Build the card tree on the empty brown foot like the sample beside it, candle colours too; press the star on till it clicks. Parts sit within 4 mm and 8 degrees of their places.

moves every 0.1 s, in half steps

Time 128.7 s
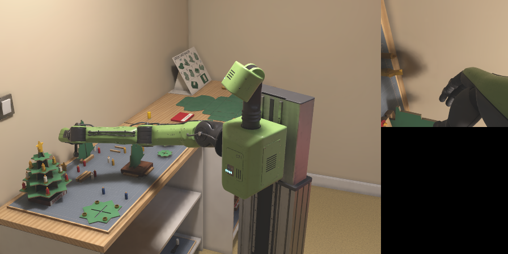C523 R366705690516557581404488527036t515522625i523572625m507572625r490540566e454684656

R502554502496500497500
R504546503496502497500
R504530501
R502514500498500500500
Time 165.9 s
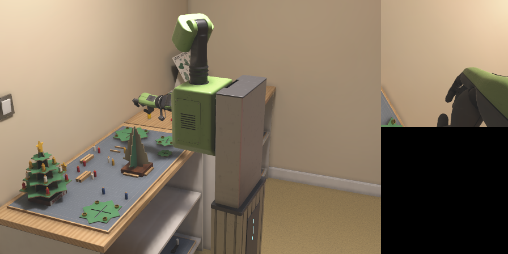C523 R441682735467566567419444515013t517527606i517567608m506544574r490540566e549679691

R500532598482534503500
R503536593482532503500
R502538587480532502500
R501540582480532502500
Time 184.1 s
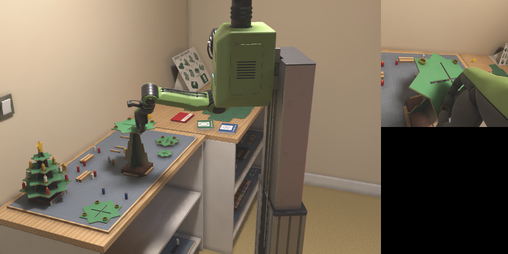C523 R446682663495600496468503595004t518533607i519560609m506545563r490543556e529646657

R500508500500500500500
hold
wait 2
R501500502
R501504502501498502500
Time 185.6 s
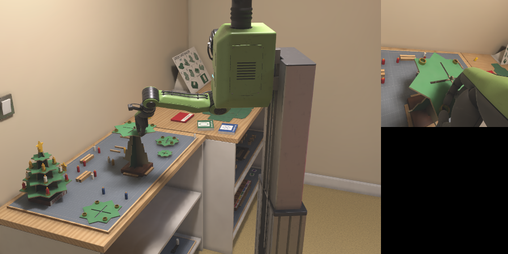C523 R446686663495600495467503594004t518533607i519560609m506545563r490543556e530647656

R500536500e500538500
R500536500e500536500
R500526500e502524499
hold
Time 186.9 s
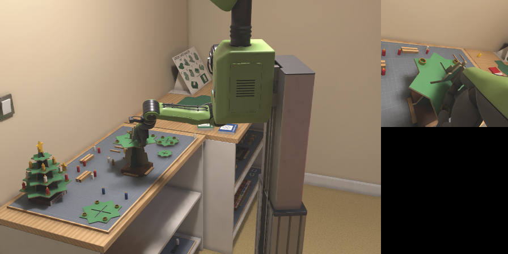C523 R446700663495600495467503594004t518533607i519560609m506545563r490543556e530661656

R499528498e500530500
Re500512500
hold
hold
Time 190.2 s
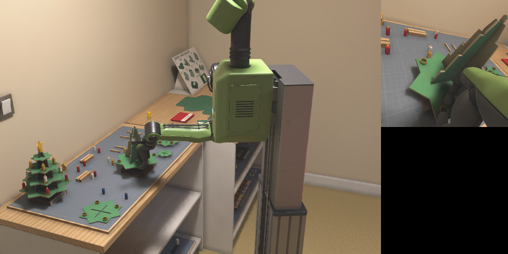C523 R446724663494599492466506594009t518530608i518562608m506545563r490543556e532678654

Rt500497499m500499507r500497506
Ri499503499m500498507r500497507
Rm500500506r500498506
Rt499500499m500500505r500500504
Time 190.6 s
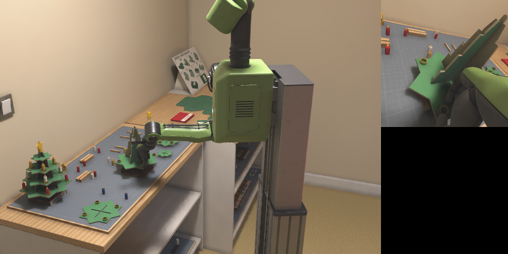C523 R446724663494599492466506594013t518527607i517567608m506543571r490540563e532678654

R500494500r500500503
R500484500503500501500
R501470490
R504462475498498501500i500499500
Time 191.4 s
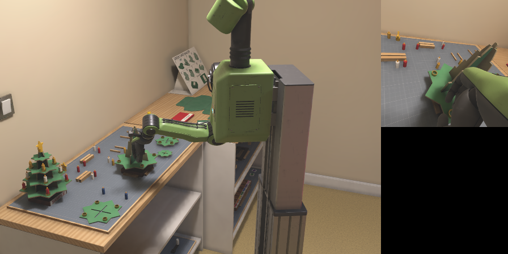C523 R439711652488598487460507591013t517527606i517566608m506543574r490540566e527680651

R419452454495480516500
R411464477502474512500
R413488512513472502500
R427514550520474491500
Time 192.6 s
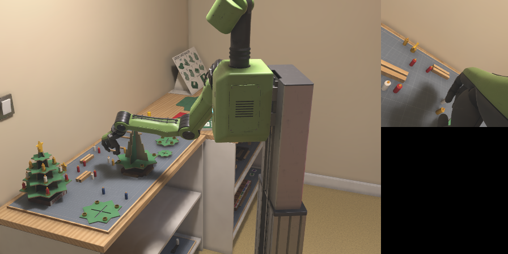C523 R410716681508599513424497565013t517527606i517566608m506543574r490540566e499672651

R504504523505498497500
hold
hold
hold
B500500501
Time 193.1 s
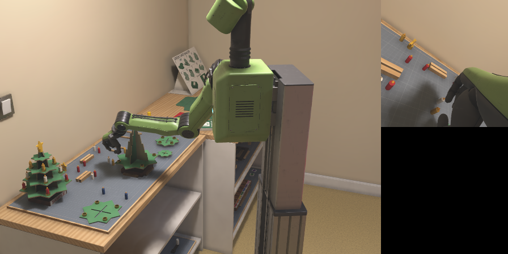C523 R411717684509598516423497564013t517527606i517566608m506543574r490540566e499671652

B500500510
B500500525
B500500535
R496500497 B500500531
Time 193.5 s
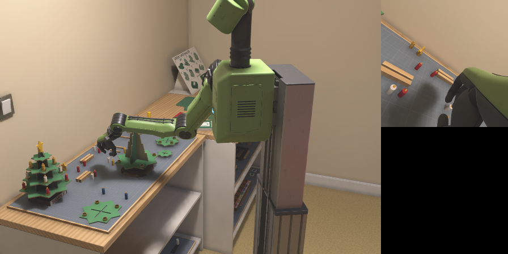C523 R405717676508598516420497560013t517527606i517566608m506543574r490540566e495671649

B501500516
R503498501 B510500503
R503500503 B525500498
B541500498
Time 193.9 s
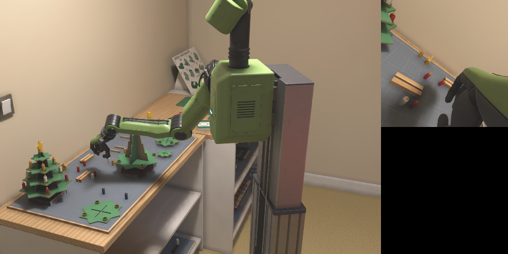C523 R400716672507598516418497557013t517527606i517566608m506543574r490540566e488671647

B552500499
B557500499
B555500500
B547500500
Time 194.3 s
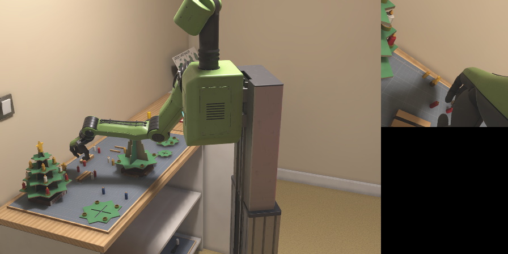C523 R375717669508598516418497558013t517527606i517566608m506543574r490540566e466671644

R505496502500500500500 B534500500
R504496500 B518500499
B505500492
B499500477
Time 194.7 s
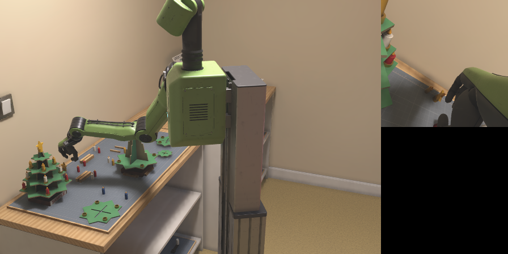C523 R366717669509598516419497558013t517527606i517566608m506543574r490540566e457671643

R507496501 B499500460
R504500503 B500500450
B500500453
B500500466
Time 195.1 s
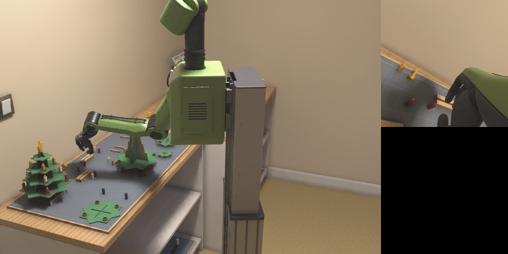C523 R382717687510598515427497568013t517527606i517566608m506543574r490540566e468671650

hold
R498498497
hold
hold
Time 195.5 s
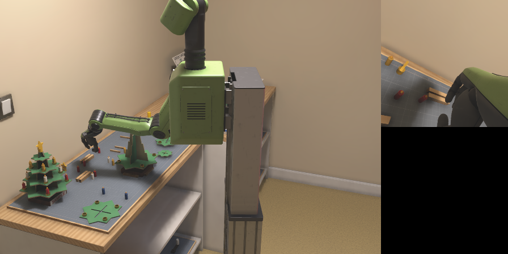C523 R384717690510598515428497570013t517527606i517566608m506543574r490540566e470671651

hold
hold
hold
hold
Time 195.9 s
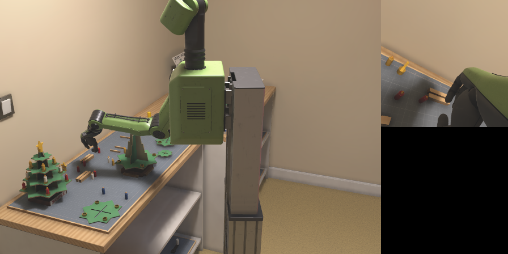C523 R384717690510598515428497569013t517527606i517566608m506543574r490540566e470671651

R492508503502496499500
R484516508502490496500
R469530515504482495500
R460540519506476494500
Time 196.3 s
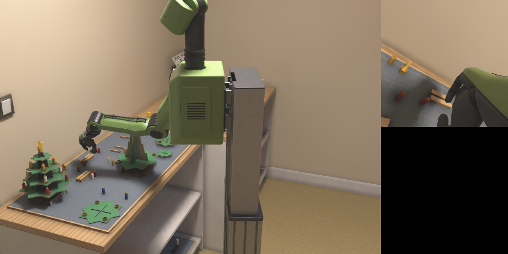C523 R381720692511598517424498564013t517527606i517566608m506543574r490540566e466670650

R459544515506474491500
R465538509506476494500
R477526505505482497500
R488516501503488498500
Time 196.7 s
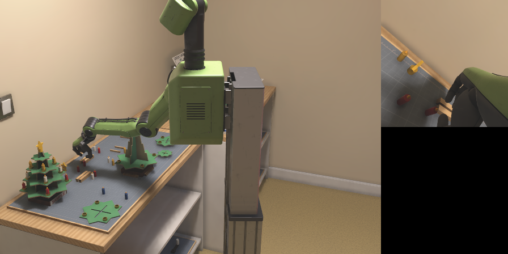C523 R374728694513597522414500551013t517527606i517566608m506543574r490540566e457667647

R496506501
hold
hold
R500498500
R500500500
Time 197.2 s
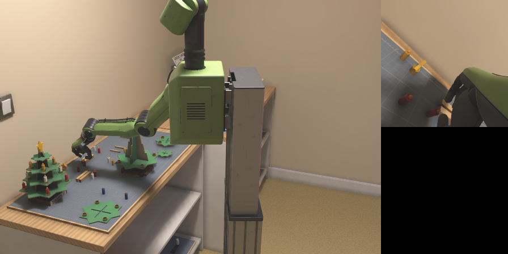C523 R374729695513596523413500549013t517527606i517566608m506543574r490540566e456666647

R500508500
R498516501500498500500
R498526501
R500530500498498501500
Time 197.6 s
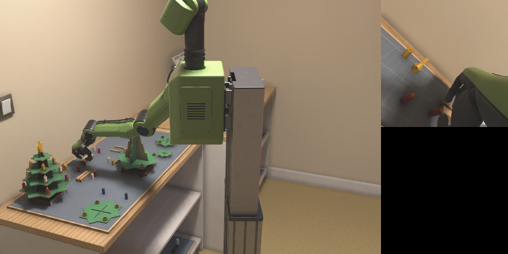C523 R373732695513596523412500548013t517527606i517566608m506543574r490540566e455665646

R502528499498498501500
R502520499500498500500
R499510498500498500500
R499502498
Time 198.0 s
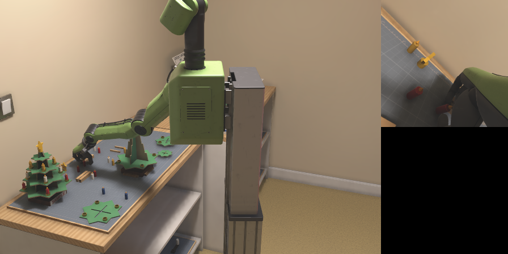C523 R374736695512597523412500547013t517527606i517566608m506543574r490540566e453664645

hold
Rt501504500i501496500
Rt501505500i501495500
hold
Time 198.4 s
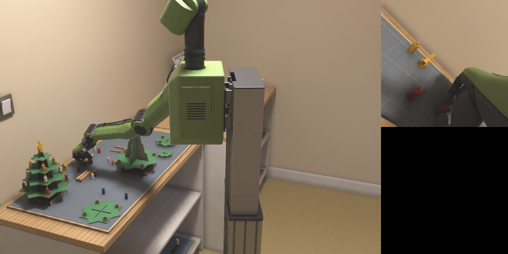C523 R374736695512597523412500547009t517530606i518564608m506543574r490540566e453665645

R500500500i500495500
Rt500502500i500495500
Ri500495500
Rt500502500i501495500
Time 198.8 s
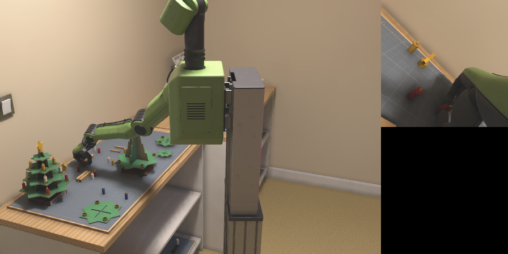C523 R374736695512597523412500547003t518533607i518558608m506543574r490540566e453664645

Rt500499500i500499500
Rt500501499i500498499m500500499r500500499
Rt500503498i500497498m500500497r500500497
hold
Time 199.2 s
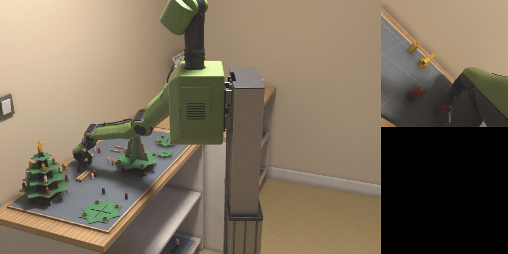C523 R373736695512597523412500547003t518532606i518557608m506543574r490540565e453664645

Rt501504498i501496498m500500497r500500497
Rm500500497r500500497
Rt500503499m500500497
Rm500500497r500500497
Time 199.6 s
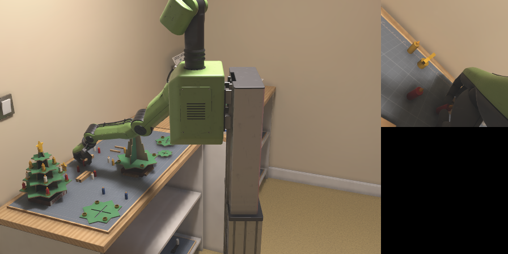C523 R374736695512597523412500547001t518534606i519557608m507543569r490540561e453664645

hold
Rm500500497r500501498
hold
hold
Rm500501499r500501499
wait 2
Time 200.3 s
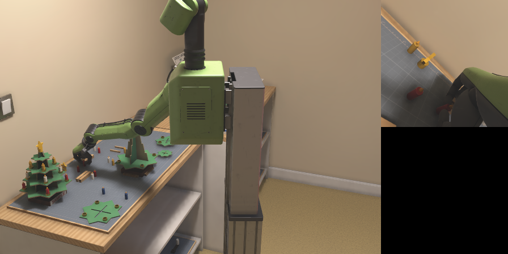C523 R374736695512597523412500547001t518534606i519557608m507544565r490542558e453664645

R500488500
R506474501502502499500
R528462503503508501500
R555458500503516501500
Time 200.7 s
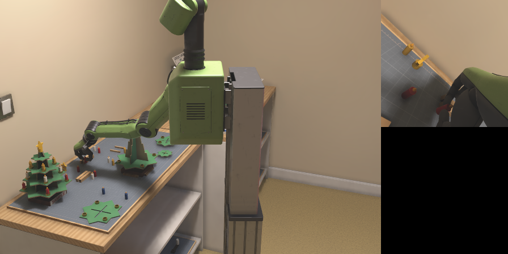C523 R377731695513596524414499550001t518534606i519557608m507544565r490542558e458667647

R579454489503518501500
R589452475502518503500
R596454460502518503500
R597458450499518503500
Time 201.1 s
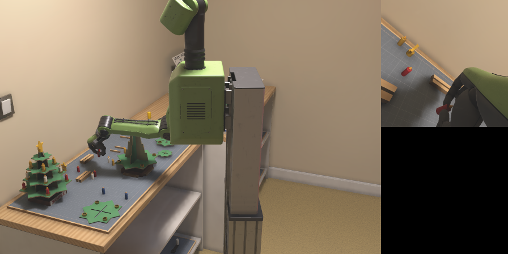C523 R396721689514596524421496561001t518534606i519557608m507544565r490542558e479673653

R592464444498518501500
R588470441496518501500
R578478448496516501500
R565484457496516501500
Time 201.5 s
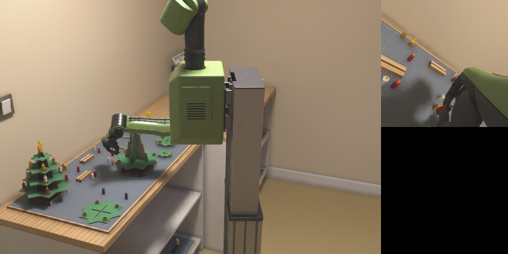C523 R413715678515597520428497570001t518534606i519557608m507544565r490542558e497673657

R545490470496512501500
R527496480497508499500
R512498489
R504500495
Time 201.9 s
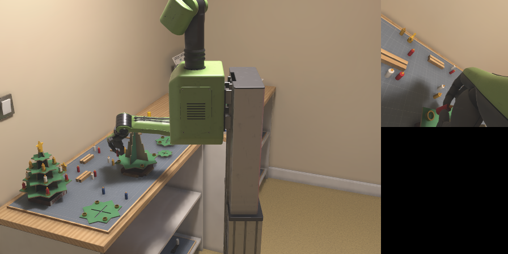C523 R419714675515597518432497573001t518534606i519557608m507544565r490542558e502673658

hold
hold
R501514502498502501500
R502526503497504502500
R504526502
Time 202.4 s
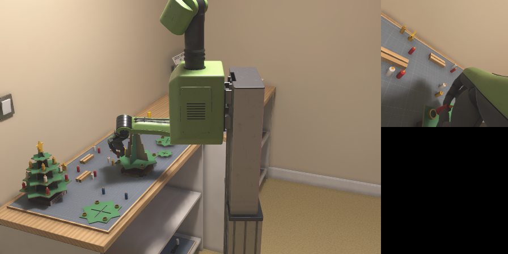C523 R419717675515598516433498574001t518534606i519557608m507544565r490542558e502673658

R503520501498498501500
R500520500500494500500
R500520500500494500500
R500514500
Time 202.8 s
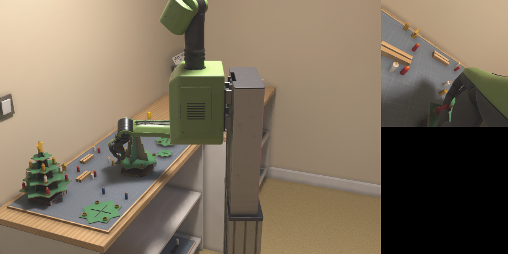C523 R419721675515598515431499572001t518534606i519557608m507544565r490542558e504674657

R499506498500498500500
R499500498
hold
Rt501502499
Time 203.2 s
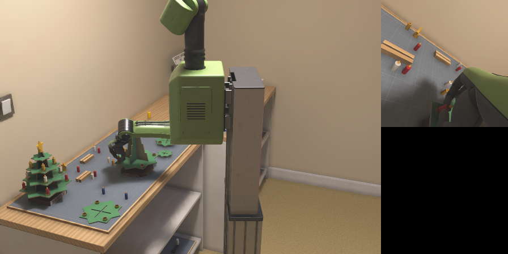C523 R419722675515598515430499572001t518534606i519557608m507544565r490542558e504674657

Rt500501500i500499500
Rt500499500i500501500
Rt500498500i500502500
Rt500496500i500503499
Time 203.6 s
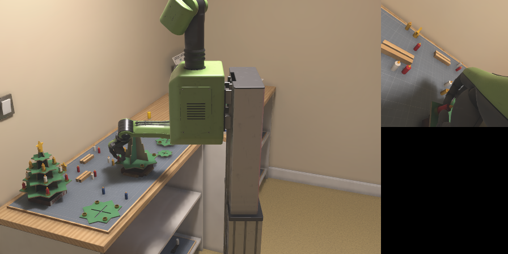C523 R419722675515598515430499572003t518533606i519558608m507544565r490542558e504674657

Rt500495500i500504500
Rt500494500i499507500m500499504r500499504
Rt500498500m500500506r500499505
Rm500500506r500499506
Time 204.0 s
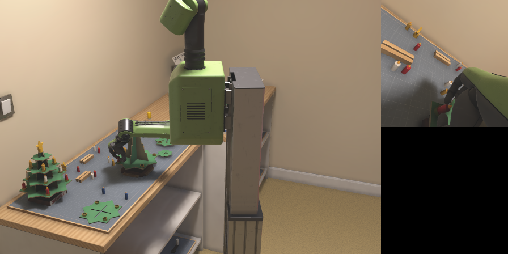C523 R419722675515598515430499572012t518527606i518565608m507543568r490541561e504674657

Rm500500505r500499505
R500498500m500500504
R500490500
R498478497503500501500t500499500i500501500r500500501
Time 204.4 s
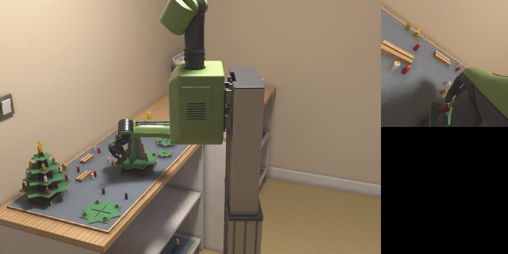C523 R419721675515598516430499572012t518528606i518566608m507544574r490540565e504674657

R488466489502500503500
R474464486501498504500
R447488504499496503500
R424518526498496501500
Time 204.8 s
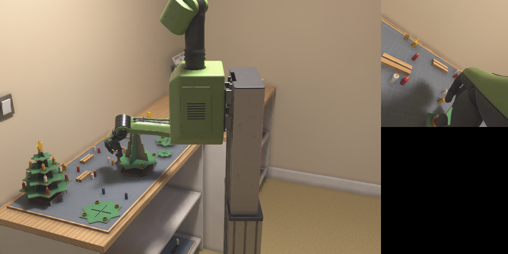C523 R414716674512598516429497571013t518527606i518567608m507544574r490540566e499674656

R409534536497496502500
R405536534495494503500
R403534528495492503500
R403532521495490503500
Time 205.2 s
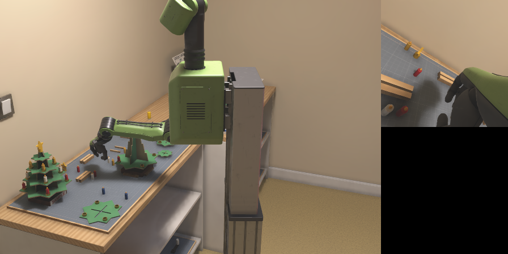C523 R394723681511599513427499568013t518527606i518567608m507544574r490540566e481676650

R404528511495488503500
R409524500495486503500
R423518493496488505500
R440512489498490504500
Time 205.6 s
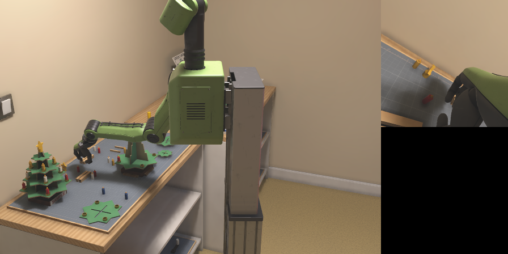C523 R377728682508599510422500562013t518527606i518567608m507544574r490540566e463672644

R460506490498492504500
R476502492
R489502498500498500500
hold
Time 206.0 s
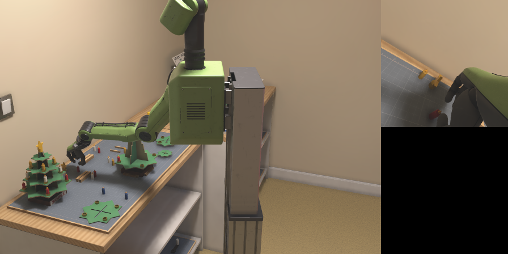C523 R369729680506599509419500558013t518527606i518567608m507544574r490540566e457670642

hold
R502500499
R502500499
R500508500
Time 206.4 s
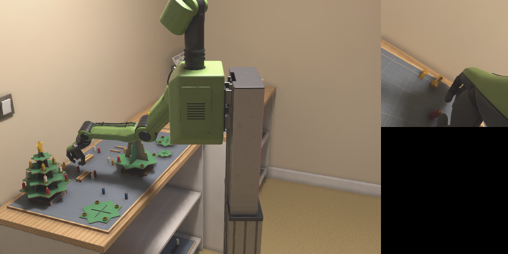C523 R369729680506599509419500558013t518527606i518567608m507544574r490540566e457670642

R500518500500498500500
R500528500
R500530500498498501500
R500526500
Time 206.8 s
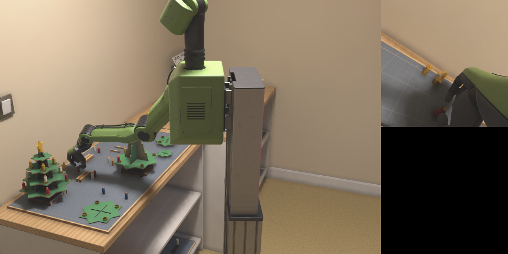C523 R370734680506599509418500557013t518527606i518567608m507544574r490540566e456669641

R499518498
R500510500
hold
hold
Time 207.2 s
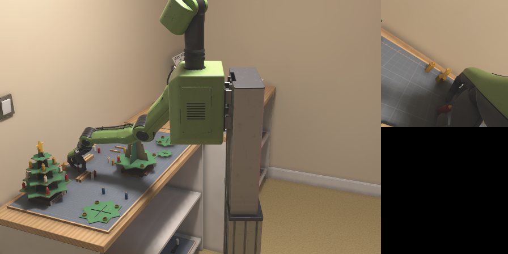C523 R369737680506599508418500557013t518527606i518567608m507544574r490540566e455669641

Rt500504500i500495500
Rt499505500
Ri500495500
Rt500503500i501495500
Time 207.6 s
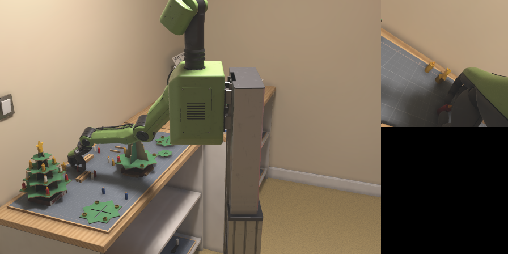C523 R370737680506599508418500557006t517532606i518562608m507544574r490540566e455669641

Ri501495500
Ri501495500
Rt500502500i500495500
Rt500501500i500499500
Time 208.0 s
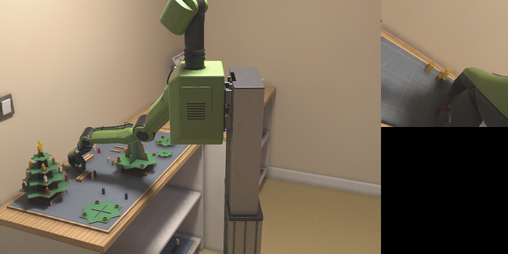C523 R370737680506599508418500557002t518533607i518557609m507544574r490540566e455669641

Rt500501499i500498498m500500499r500500499
Rt501503498i501497497m500500497r500500497
hold
Rt500504498i501496498m500500497r500500497
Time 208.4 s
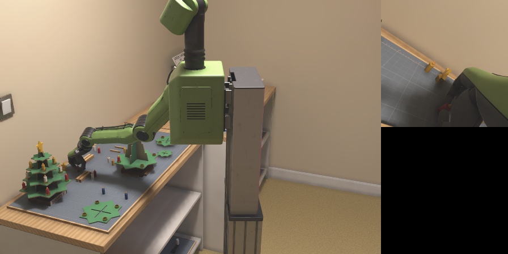C523 R370737680506599508418500557001t518534606i519557607m507544571r490540563e455669641

Rt500503499m500500497r500500497
Rm500500497
Rm500500497r500500497
R499498498
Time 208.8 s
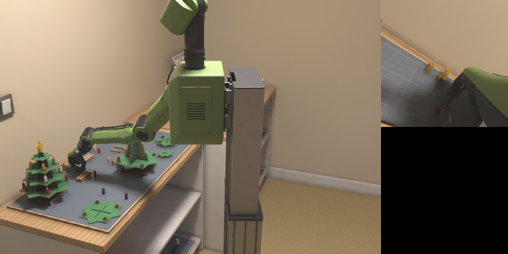C523 R370737680506599508418500557001t518534606i519557608m507544568r490540560e455669641

R500488500m500500497r500501498
R507476503503502501500
R530468516503510501500
R556466530503518498500m500501499r500501499
